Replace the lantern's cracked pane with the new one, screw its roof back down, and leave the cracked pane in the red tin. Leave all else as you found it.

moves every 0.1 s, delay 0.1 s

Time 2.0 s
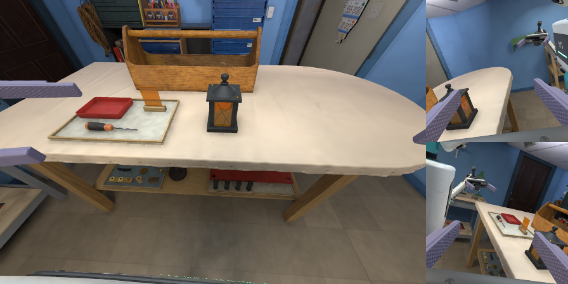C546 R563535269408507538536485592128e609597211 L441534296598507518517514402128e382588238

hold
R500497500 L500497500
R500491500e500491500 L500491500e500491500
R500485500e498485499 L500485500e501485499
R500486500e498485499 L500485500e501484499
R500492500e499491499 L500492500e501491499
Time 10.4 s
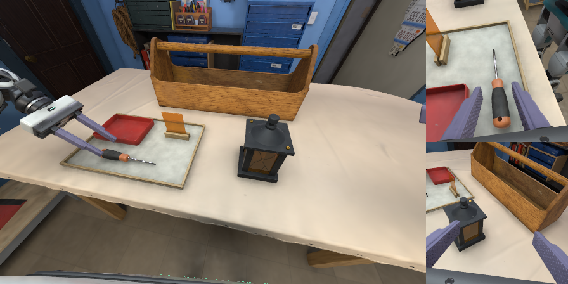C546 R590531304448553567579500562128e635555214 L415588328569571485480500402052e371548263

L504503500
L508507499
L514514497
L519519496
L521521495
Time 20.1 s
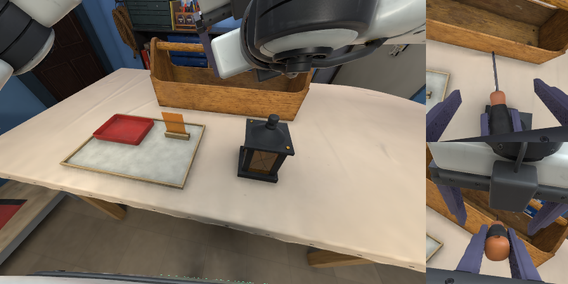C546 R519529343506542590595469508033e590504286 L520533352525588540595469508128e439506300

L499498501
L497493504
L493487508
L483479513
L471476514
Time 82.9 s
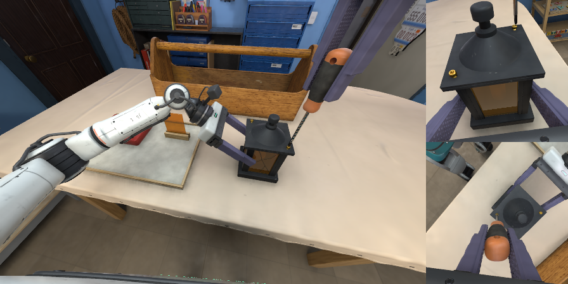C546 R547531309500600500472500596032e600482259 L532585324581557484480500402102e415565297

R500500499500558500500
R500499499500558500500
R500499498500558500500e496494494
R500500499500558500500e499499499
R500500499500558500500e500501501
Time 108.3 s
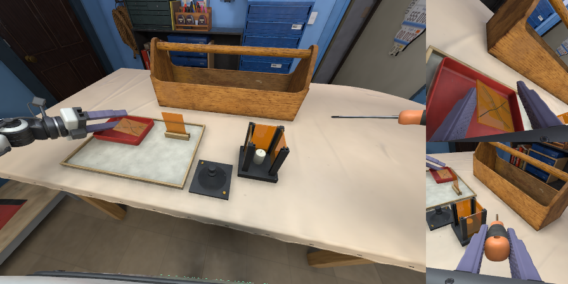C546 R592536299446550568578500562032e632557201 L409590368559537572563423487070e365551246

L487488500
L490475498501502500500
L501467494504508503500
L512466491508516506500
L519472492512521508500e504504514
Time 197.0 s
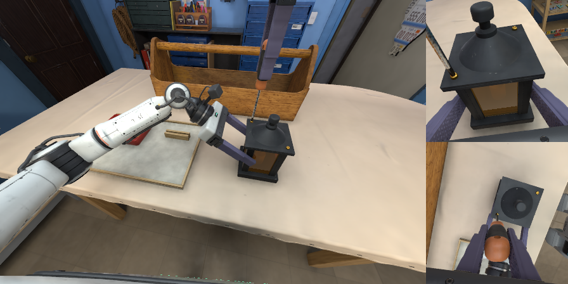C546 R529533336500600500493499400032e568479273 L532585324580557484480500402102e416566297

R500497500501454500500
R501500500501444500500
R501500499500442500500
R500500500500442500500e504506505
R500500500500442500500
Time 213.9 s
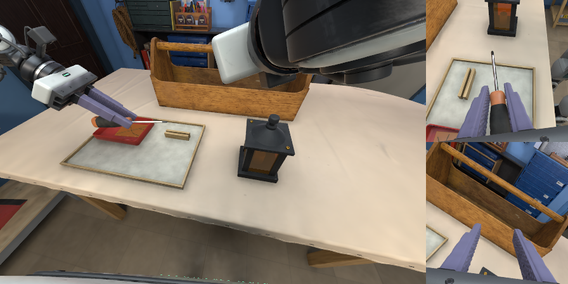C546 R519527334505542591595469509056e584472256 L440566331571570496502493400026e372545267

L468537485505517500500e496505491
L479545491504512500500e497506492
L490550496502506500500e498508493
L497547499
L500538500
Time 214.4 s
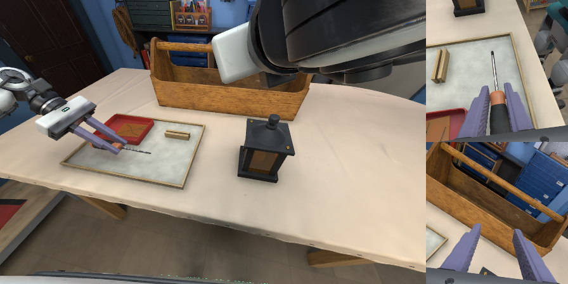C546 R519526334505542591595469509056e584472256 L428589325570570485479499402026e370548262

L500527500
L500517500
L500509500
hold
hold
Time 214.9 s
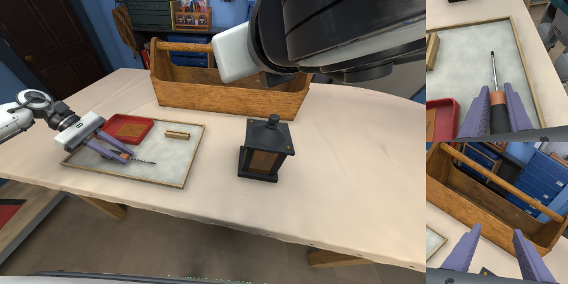C546 R519526334505542591595469509056e584472256 L428600326569570485480499402026e370551261

L500500500500500500526
hold
hold
hold
hold
hold
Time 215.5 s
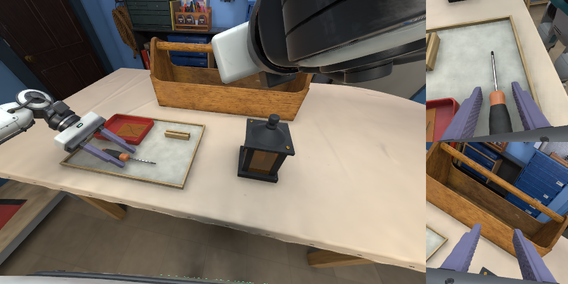C546 R519526334505542591595469509056e584472256 L428600326569570485480499402052e370551261

L500499500
L496495501
L490489502
L482480504
L476472505
L475467506
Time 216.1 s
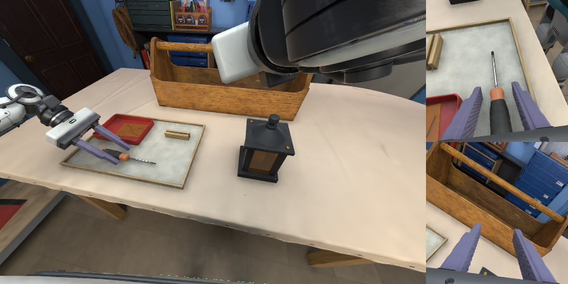C546 R519526334505542591595469509056e584472256 L423595326569570485480500402052e370550262

L476467505
L482475504
L489485502
L496494501
hold
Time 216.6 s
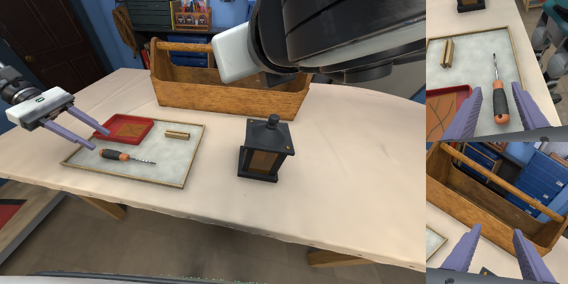C546 R519526334505542591595469509056e584472256 L412581329569570485480500402052e371547265

L500500500
hold
hold
hold
hold
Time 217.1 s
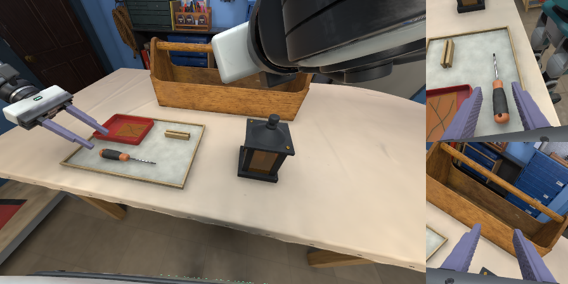C546 R519526334505542591595469509056e584472256 L412580329569570485480499402052e372546265

hold
hold
hold
hold
hold
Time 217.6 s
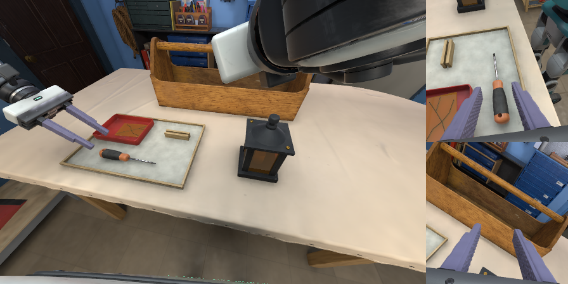C546 R519526334505542591595469509056e584472256 L412580329569570485480499402052e372546265

done
